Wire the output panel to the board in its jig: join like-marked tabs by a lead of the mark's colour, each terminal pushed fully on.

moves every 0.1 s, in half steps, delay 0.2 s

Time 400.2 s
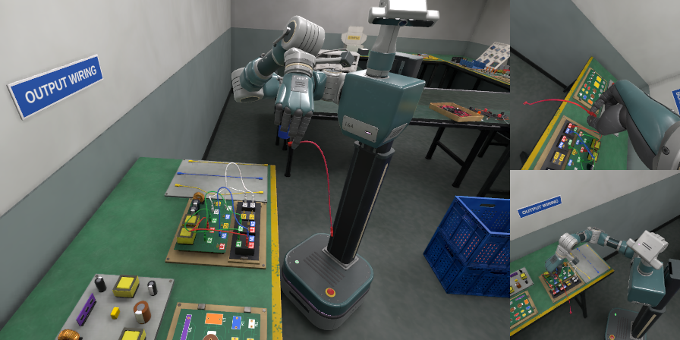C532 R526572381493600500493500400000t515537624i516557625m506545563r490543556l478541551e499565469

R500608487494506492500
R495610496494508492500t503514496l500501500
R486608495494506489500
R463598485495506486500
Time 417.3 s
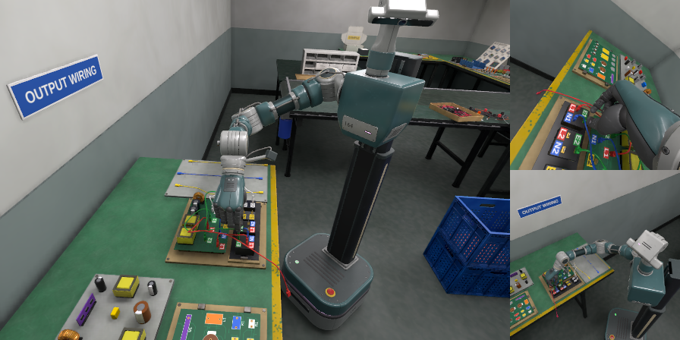C532 R498631381512599493485494401001t515535625i516558625m506543574r490540566l479539559e499602488

R511524489
hold
hold
R505510496512500499500
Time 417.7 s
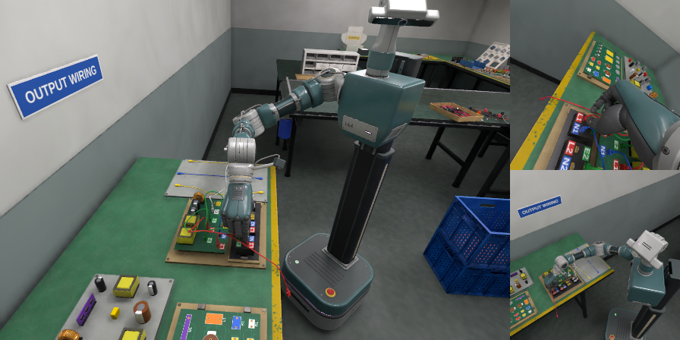C532 R501635377511599493485495401001t515535625i516558625m506543574r490540566l479539559e500604485

R505518494522502498500
R505512494517502499500
R503504498
R501500502500500500500
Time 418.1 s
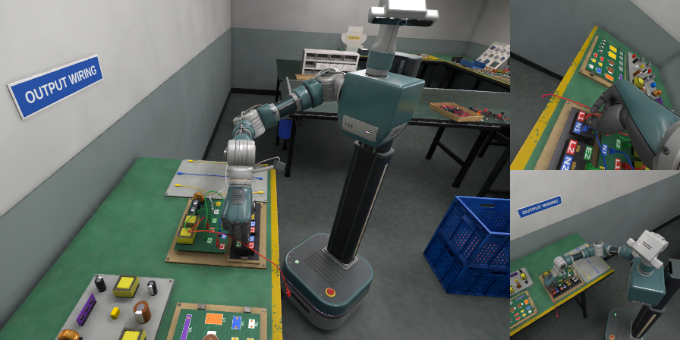C532 R501637376512599502485504401001t515535625i516558625m506543574r490540566l479539559e501602480

Rt501501499
Rt500505499i500497500
R503500500t500506499i500495500
R502502503t500501500i501495500
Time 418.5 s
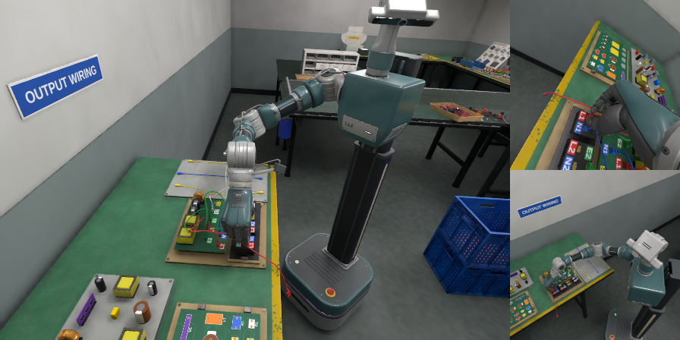C532 R501638377513599503485505401000t515535625i516558625m506543574r490540566l479539559e501602480

Rt500499500i501494500
Rt501504499
Rt501509497i501491496m501500498r500501498l500500498
Rt501513496i502489495m501500497r500500497l501500497
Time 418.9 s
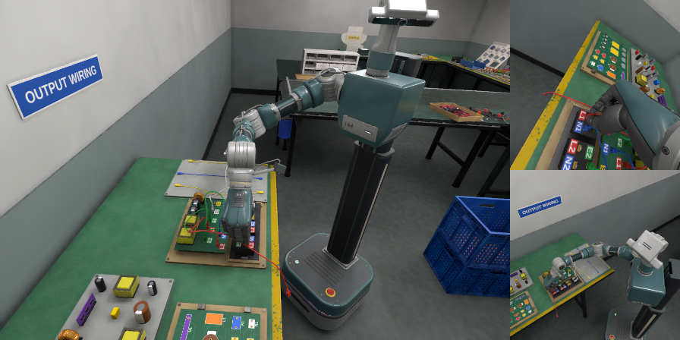C532 R501638377513599503485505401000t515536625i516554626m506543574r490540566l479539559e501602481

R502504503t501514496i502488495m500500497
R502508503m500500497r500500497l501501497
R502512503t501515496i502488496m500500497r500500497
R502516503t501516496m500500497l500500498
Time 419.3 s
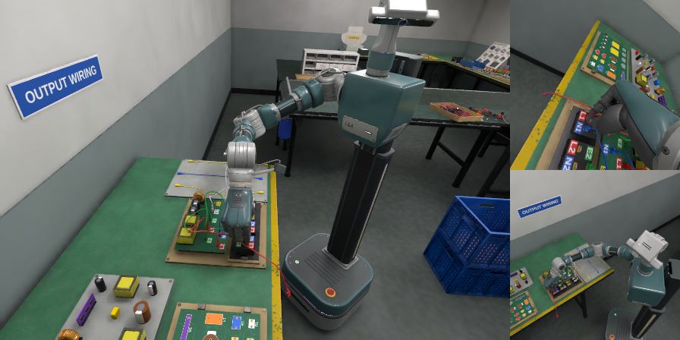C532 R501638377513599502485504401000t515537625i517552626m506543571r491540563l479539557e501602481

R501520504m500500497r500500497l500500498
R501524504
R501526504i501487495m500500497r500501497l500501498
hold
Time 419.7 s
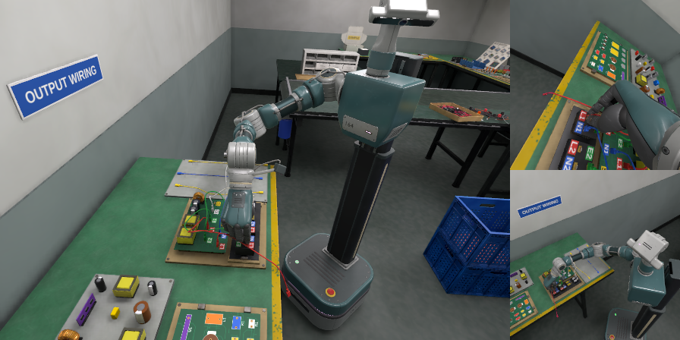C532 R501638377512599502485504401000t515538625i518552626m506543568r491540559l479540554e501602481

Rm500500497r499501498l500501498
hold
R501522504m500501499
R501510502t501511496i501491497m500500502r500500501l500500501
R503498500t501503498i500499499m500500506r500499506l500499503
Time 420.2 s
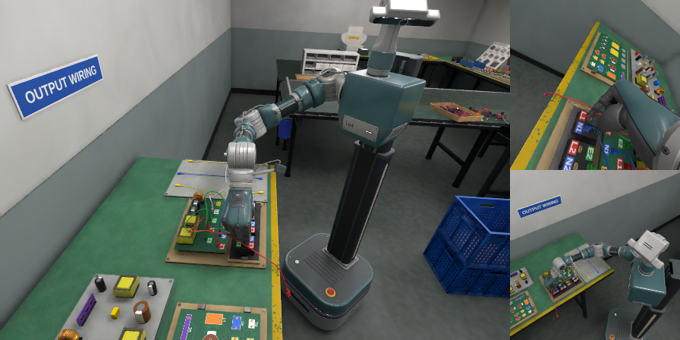C532 R502638377513599501485503401000t515538625i516552626m506543564r490541557l478541551e501602481

R503496500t500498499i499505500m500500506l501498507
R503496500t500498499i499506499m500500506l500499504
R503494500t500498499i499506499m500500505r500500502
R500494500i499503500m500500502r500500502l500500502
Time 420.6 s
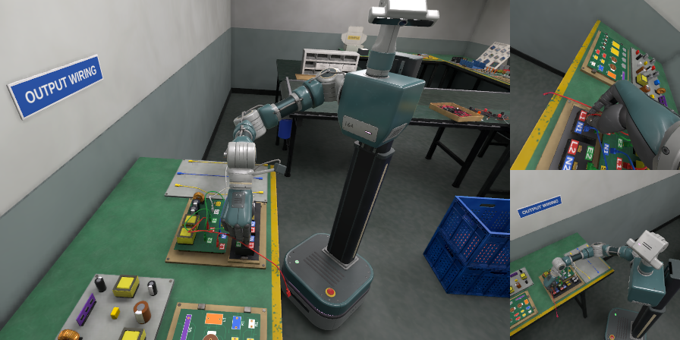C532 R501638377513599503485505401000t515536624i516556626m506544570r490540562l479539557e501602481

Rt500499500i500501500m500500502r500500502
Rr500500502
Ri500499500r500500502l501500501
Rt500501500
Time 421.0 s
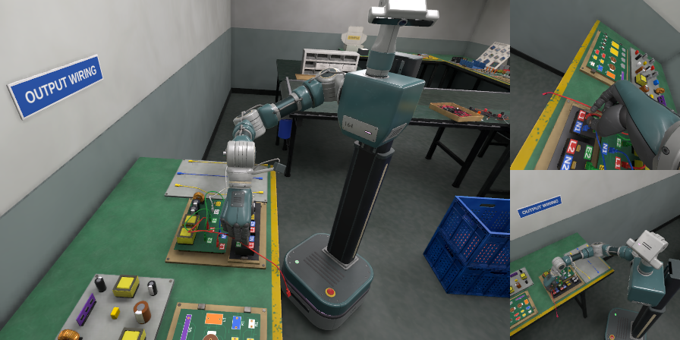C532 R501637377513599503485505401001t515535624i516559625m506543574r490540565l478539559e501602481

R503496500
R503482500
R503470500
R503476500
hold
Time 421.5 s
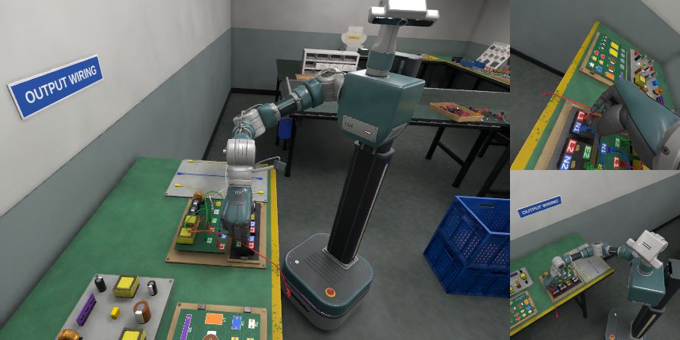C532 R501634377513599503485505401000t515536624i516558625m506543574r490540566l479539559e501600480

hold
hold
R515470496t500494500i499506500
R530440497
R555430503500496510500
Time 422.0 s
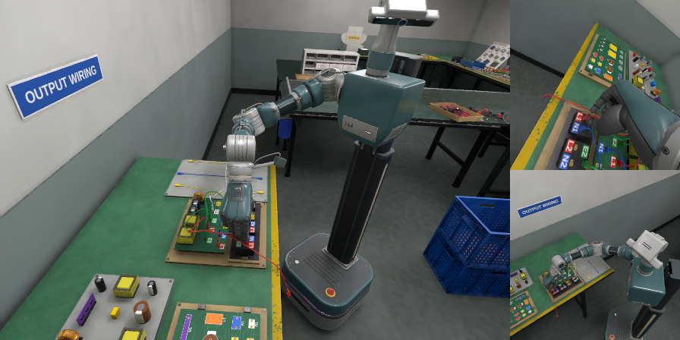C532 R501633377513599503485505401000t515535624i516558625m506543574r490540566l479539559e500599480

R571444513499492518500e490472497
R574464524500488526500
R567488531499488528500
R566520530500488526500
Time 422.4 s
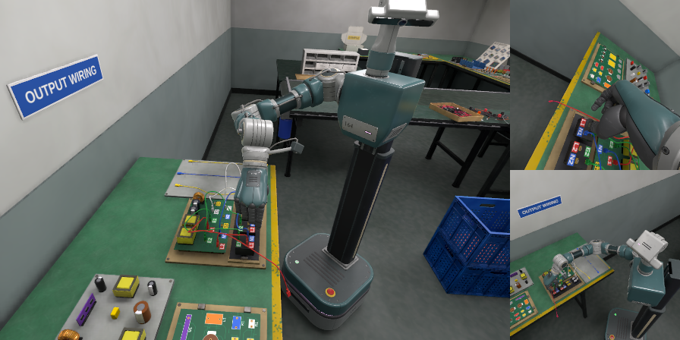C532 R512619378503600502488503401008t515530624i515564625m506544574r490540566l479539559e498594479

R568548523499490521500
R563572512500494513500
R554584504
R548590500
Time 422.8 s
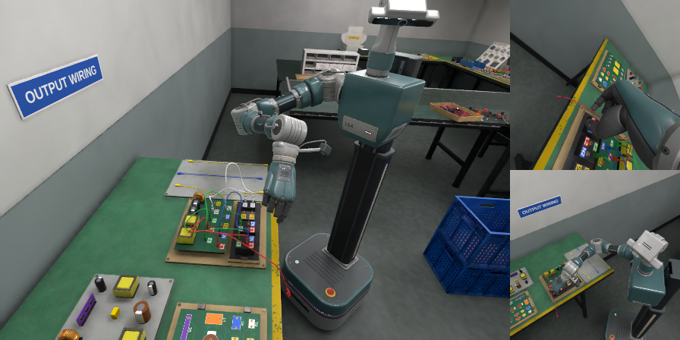C532 R525625384485599501495500400009t515530624i515564625m506544574r490540566l479539559e500598480

R543584500
R527552499
R512518499
hold
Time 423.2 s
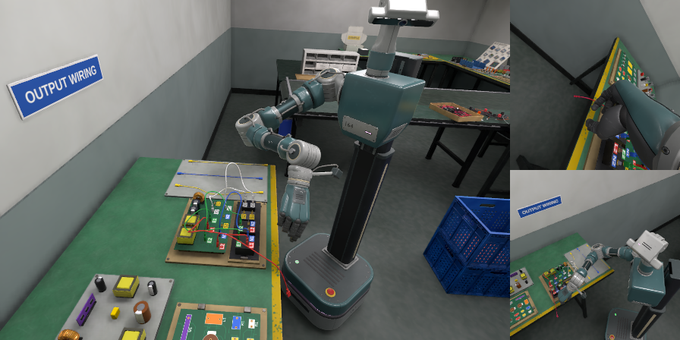C532 R535643384485599502496501400009t515530624i515564625m506544574r490540566l479539559e504608480

hold
R508514491493496511500e503502498
R517528482484492522500
R523534477480490526500
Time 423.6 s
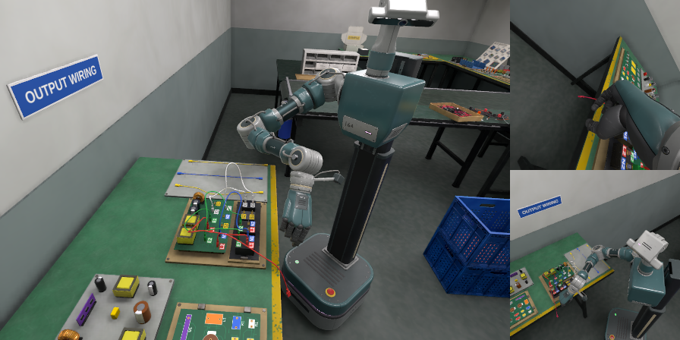C532 R535644384484599501496500400009t515530624i515564625m506544574r490540566l479539559e505608480

R520534477480490526500
R520534477480490526500
R520536477480488526500
R518536478478488527500
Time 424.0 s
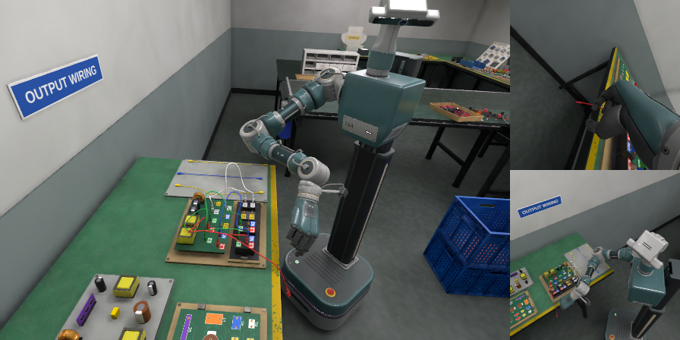C532 R538652378466593486505486401009t515530624i515564625m506544574r490540566l479539559e509614479

R518536478479490529500e522530498
R520536477481490527500
R519536475480490526500
R514538476480490526500
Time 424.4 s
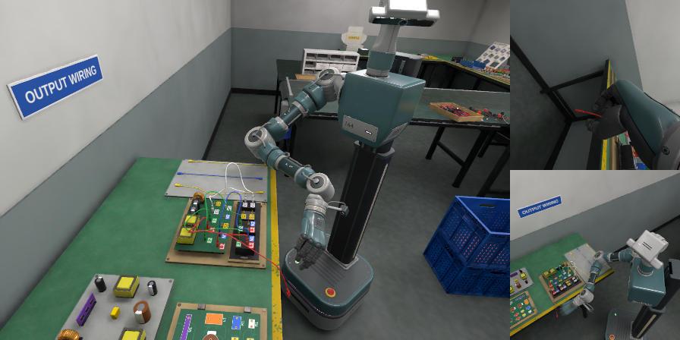C532 R541659373450581469517474405009t515530624i515564625m506544574r490540566l479539559e514621478

R507538477481490525500
R481536479488492517500
R457532480493496508500e500498503
R455526481e496494498
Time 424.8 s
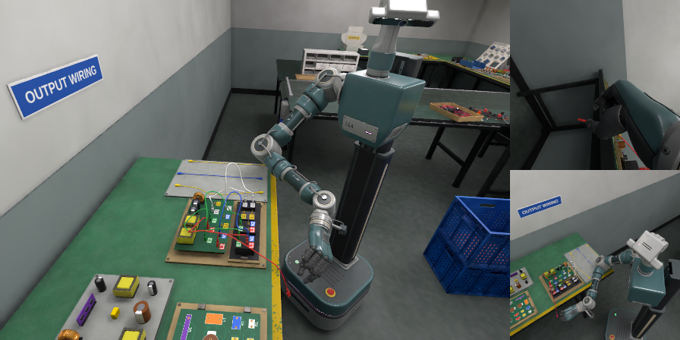C532 R542667367440566455529466411009t515530624i515564625m506544574r490540566l479539559e519627479

R471520485
R488510491
hold
hold
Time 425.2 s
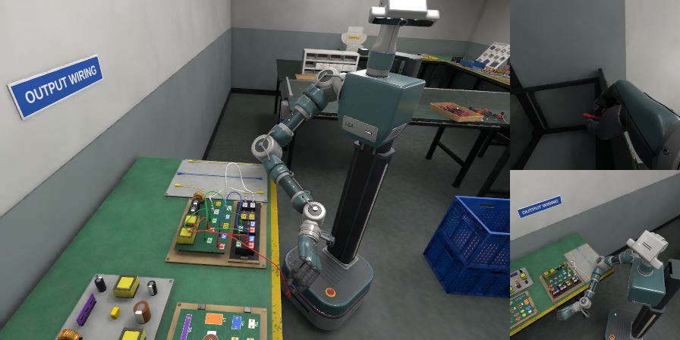C532 R534672364439564453530465412009t515530624i515564625m506544574r490540566l479539559e519626479

hold
R498508494
R494516489
R497514492
R499504498
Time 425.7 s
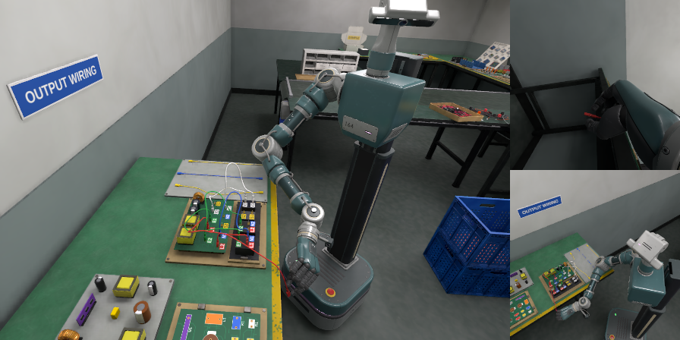C532 R533673363439564453530465412009t515530624i515564625m506544574r490540566l479539559e520627478

hold
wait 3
Rt500504500i500495500
hold
Rt500504500i500495500
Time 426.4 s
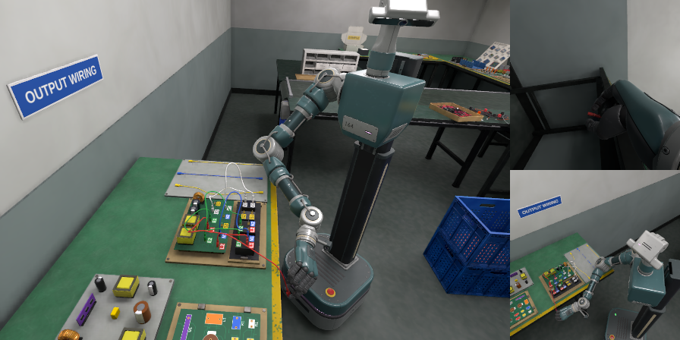C532 R533674362439564453530464412009t515530624i515564625m506544574r490540566l479539559e520627478

Rt500503500i501495500
Rt500503500i501495500
Rt500503500i501495500
Rt500503501i500495500
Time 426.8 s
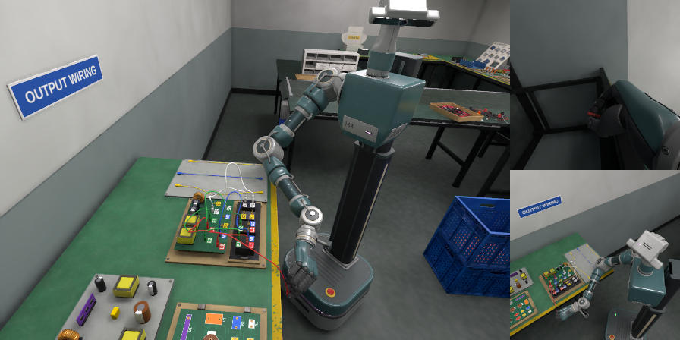C532 R533674362439564453530465412001t515535624i516557626m506543574r490540566l479539559e520627478

hold
Rt501503499i501495498
Rt501508496i502491496m500500497r500500497l500500498
Rt501510496i502491496
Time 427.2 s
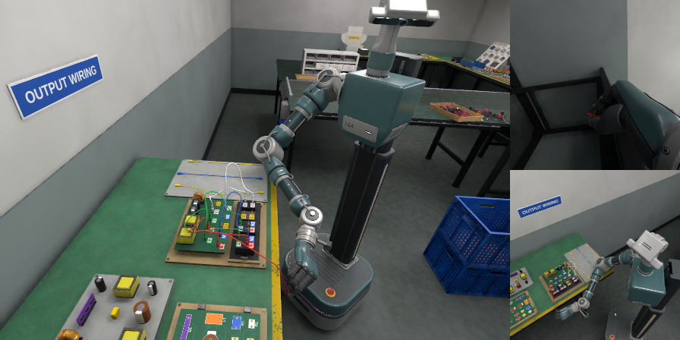C532 R533674362439564453530465412000t515536625i516554626m506543574r490540566l479539559e520627478

Rt501511496i502490496m500500497r500500497l501500497
Ri501490497m500500497r500500497
Rm500500497r500500497l501501498
Rt501509497m500500497r500500497l500500498
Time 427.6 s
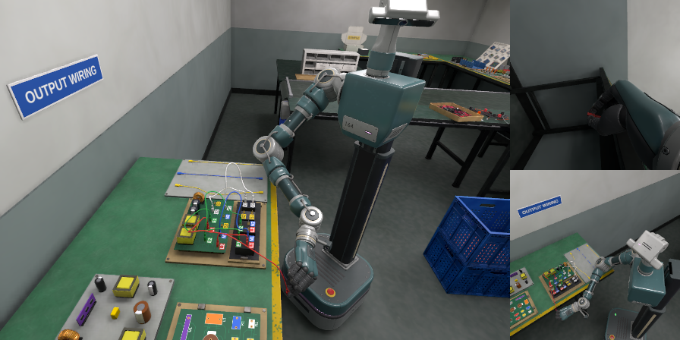C532 R533674362439564453530465412000t515537624i517553625m506544571r490540563l479539557e520627478

hold
Rm500500497r500501497l500500498
hold
hold
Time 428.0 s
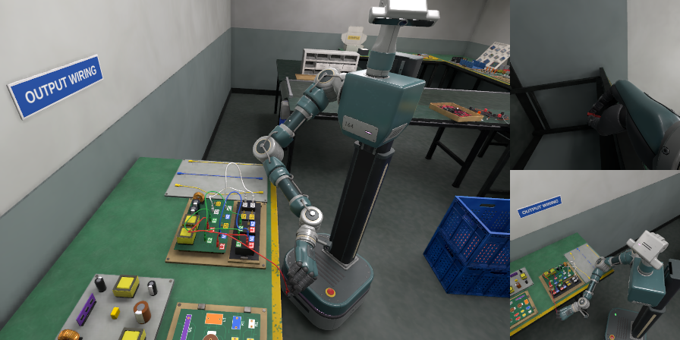C532 R533674362439564453530465412000t515537624i516553626m506544567r490540559l479539554e520627478

Rm500500497r500501498l500501498
hold
hold
R513480500504484499500t501513496i502486494m500501499r499502499l500501499
R524460502506470498500i503485494
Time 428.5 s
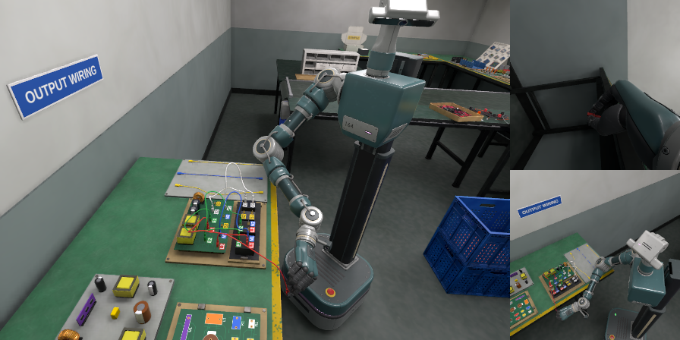C532 R533674362439564453530465412000t515537624i516553626m506544563r490541557l478541551e520627478

R527450502508462497500
R528452504509462498500t502514495
R527452502509462498500e449416484
R527454502510462497500
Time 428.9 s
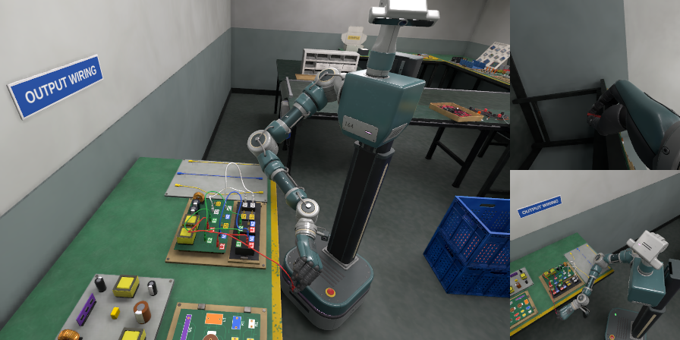C532 R537666362451567445548468418000t515537624i518552626m506545563r490543556l478542551e510616478

R523460500510462497500
R516470501510462497500
R508482501509462495500
R500492500509462495500
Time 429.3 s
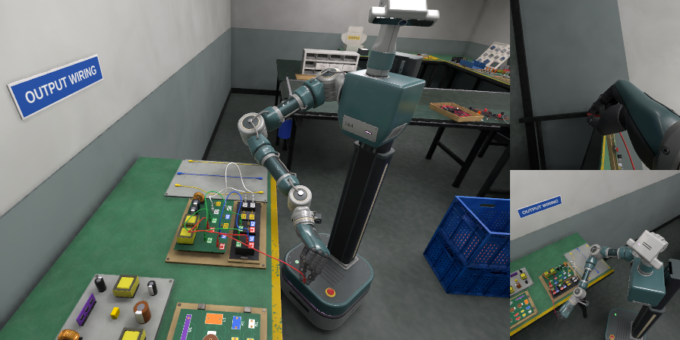C532 R543658362469572438568472433000t515538624i519552626m506545563r490543556l478542551e502597473

R497500500510462497500
R497498500509462498500
R497498500509462498500
R498498501510462497500
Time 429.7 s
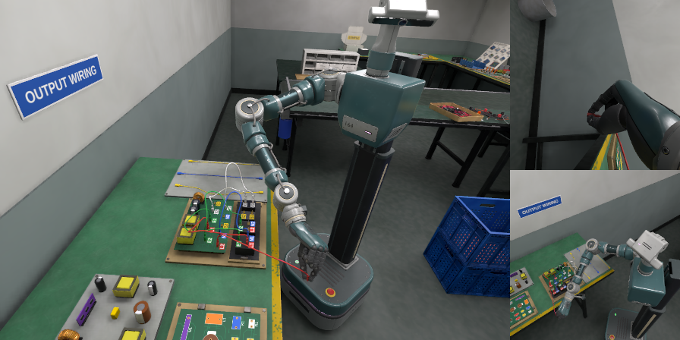C532 R543656362488577437584474452000t515538624i519552626m506545563r490543556l478542551e501584468

R497500500510462497500
R499500498510462497500
R499498498509462495500t503514495
R499498498508466497500
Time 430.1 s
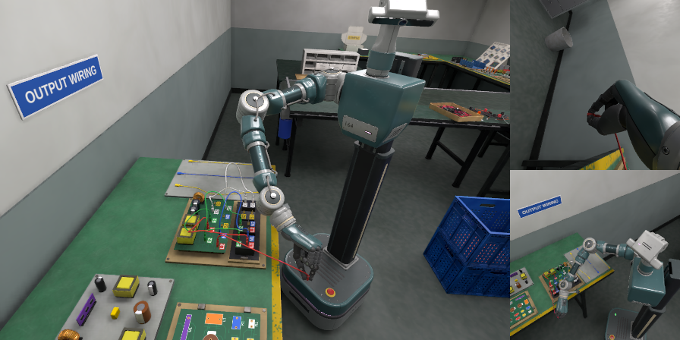C532 R543656362507581441594474476000t515538624i519552626m506545563r490543556l478542551e505579460

R500500500506478498500
hold
R504500502
hold
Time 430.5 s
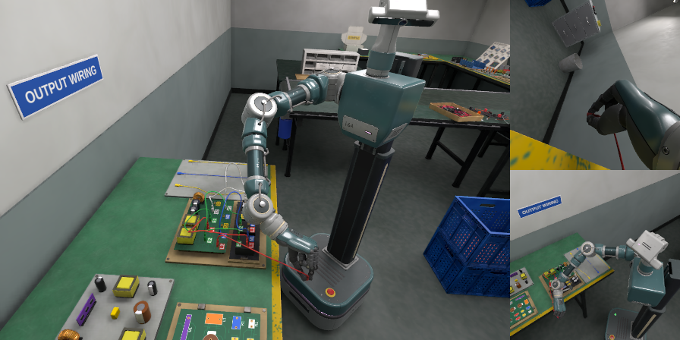C532 R543656361520583448596473494000t516538624i519552626m506545563r490543556l478542551e509580454

hold
Rt502508498i500491497
Rt500501500i500499500
Rt500499500i500501500
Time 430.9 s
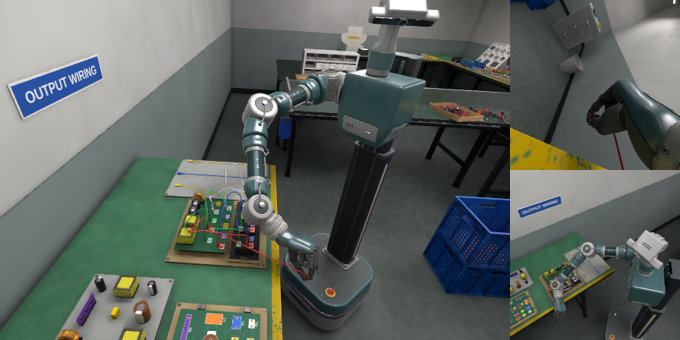C532 R543656362520583448596473494000t516538624i518552626m506545563r490543556l478542551e509580455

Rt500499500i501501500
Rt499498499i500502499
Rt500498500i500502500
Rt499492500i499510500m500499503r500499502l500499502
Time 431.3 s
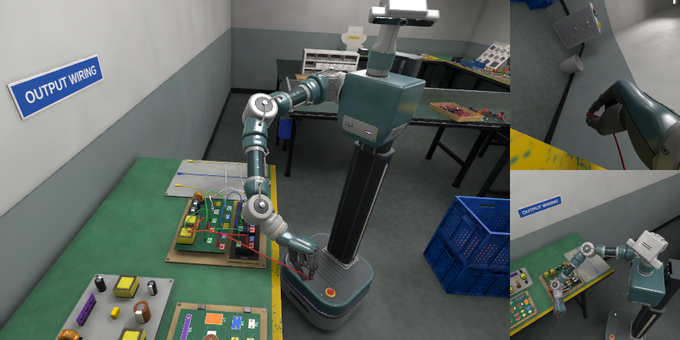C532 R543656362520583448596473494000t517535624i519554626m506545563r490543556l478542551e509580455

Rt499493500i498509500m500499507r500499504l500499503
Rt499496500i497507499m500498507r501497505l501498506
Rt499500500m500500506r500499506l500500504
Rm500500505r500500504l500500502
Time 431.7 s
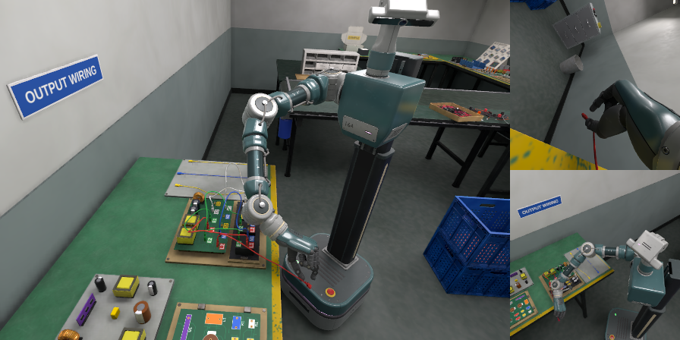C532 R543656362520583448596473494010t515528624i517563626m506543567r490542559l478540553e509580455

Rt500501500m500501503r500500504l500500502
Rm500500502r500500502
Rr500500502
R499488506m500500501r500500501l501500501
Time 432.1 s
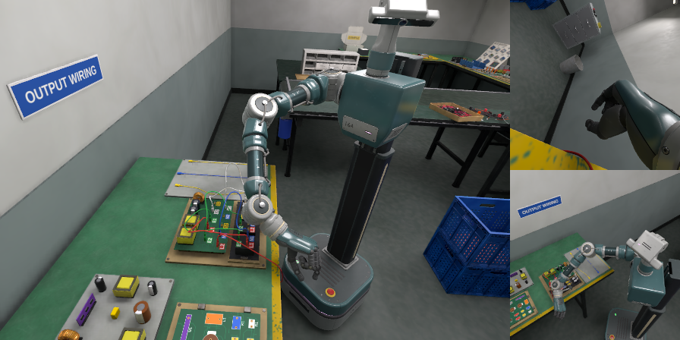C532 R543656362520583448596473494010t515529624i515565625m507543573r490540564l478540557e509580455

R495456519l501500501e475482530
R492440526e470466536
R495460519l500499501e483474521
Re496496505
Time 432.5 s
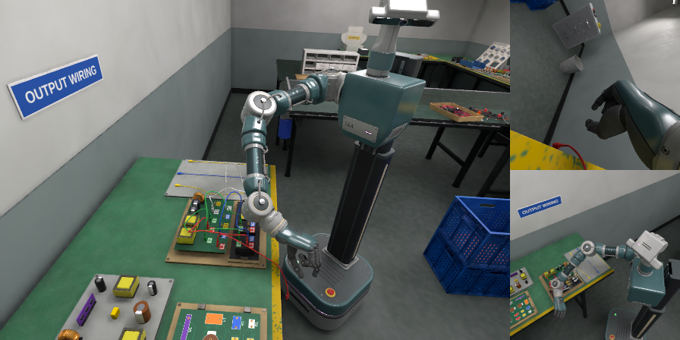C532 R542650364520583448596473493009t515529624i515565625m507543574r490540566l479540559e505575459

hold
hold
hold
R503470500
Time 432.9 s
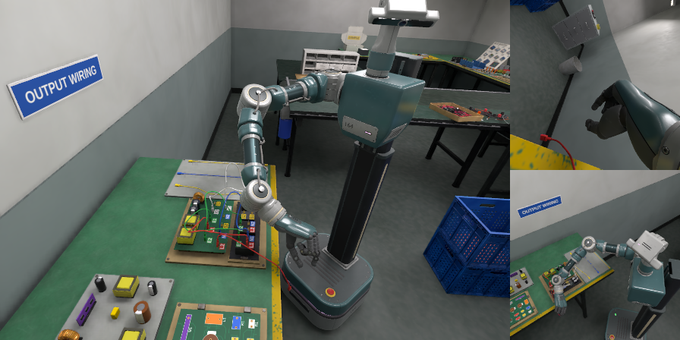C532 R541647365520583448596473494010t515529624i515565625m507543574r490540566l478539559e504574460

R503446500
R503456500
hold
hold
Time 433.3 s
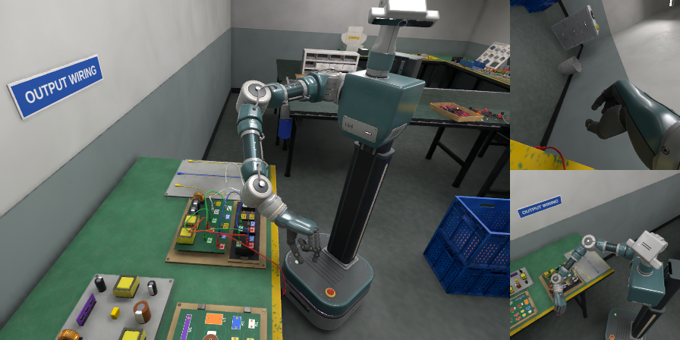C532 R541640365520583448596473494010t515529624i515565625m507543574r490540566l478539559e503569461

hold
hold
hold
hold
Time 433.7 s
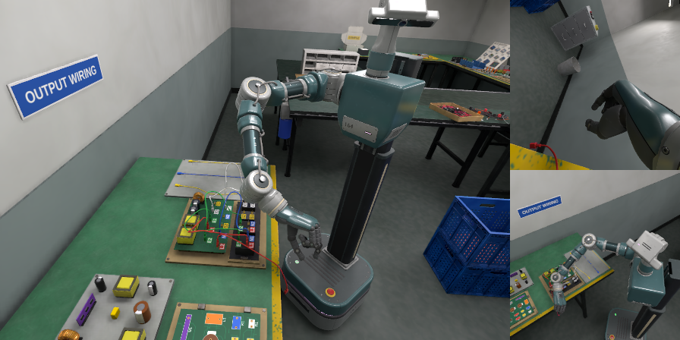C532 R541640365520583448596473494010t515529624i515565625m507543574r490540566l478539559e503569461

hold
R502500496498502501500
R501500492498508501500
R503500488500512500500
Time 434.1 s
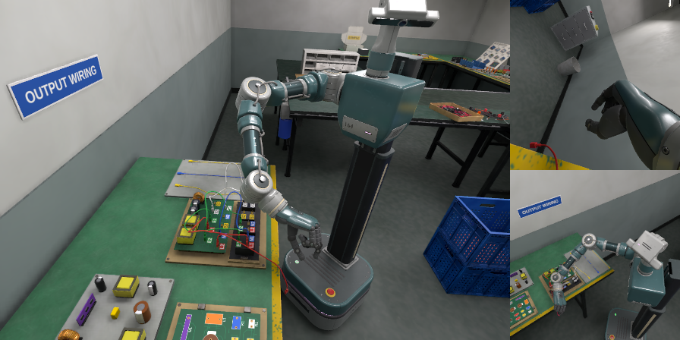C532 R541640365520583448596473493010t515529624i515565625m507543574r490540566l478539559e503569461

R501500482499518498500
R500502477497524500500
R498502474496528498500
R495502474496532498500
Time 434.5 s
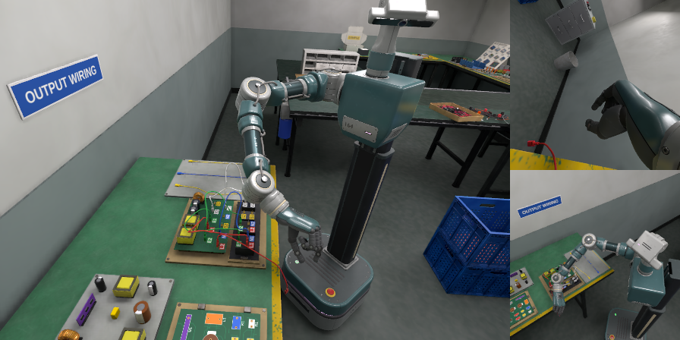C532 R541640362514582445595472483010t515529624i515565625m507543574r490540566l478539559e503570462

R492502473498538497500
R488500471498542497500
R483500475496546495500
R478500479496548495500
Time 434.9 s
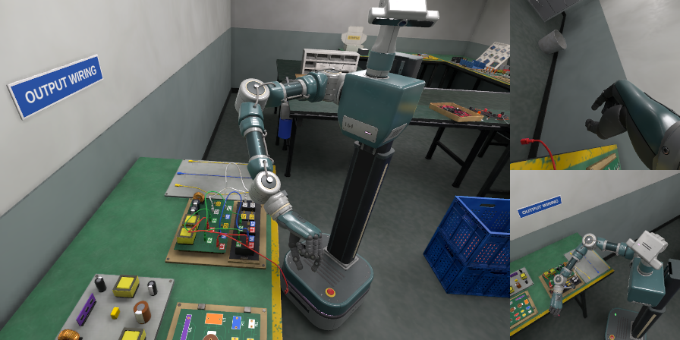C532 R538640356501581442587470461010t515529624i515565625m507543574r490540566l478539559e502571463

R473500485498552494500
R467498490498554494500
R464498500498554494500
R462500507499556496500e496512511
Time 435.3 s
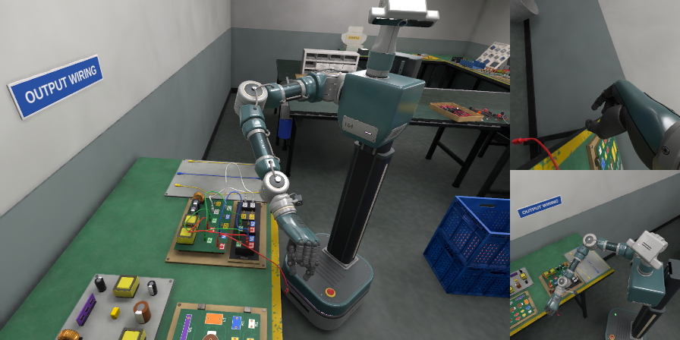C532 R532640352484580443566466433010t515529624i515565625m507543574r490540566l478539559e501574466

R461498515499556496500e498510507
R466496519501554494500e499520506
R483488511502552493500e506538498
R503482500508544491500e514552489
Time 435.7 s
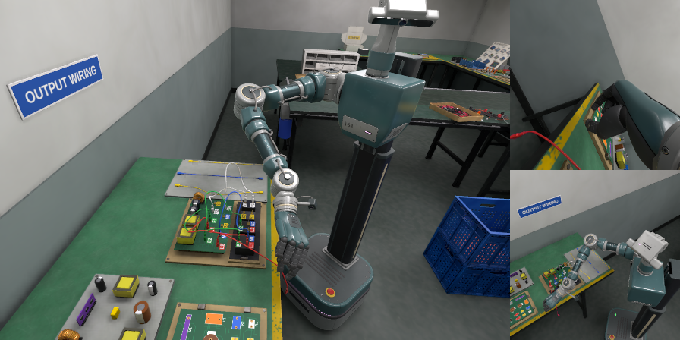C532 R523640355466581453532463413010t515529624i515565625m507543574r490540566l478539559e500577468

R520486500514534489500e519562488
R523492507522526486500e521562488
R523498517525520483500e523560490
R526502523527512482500e522554493
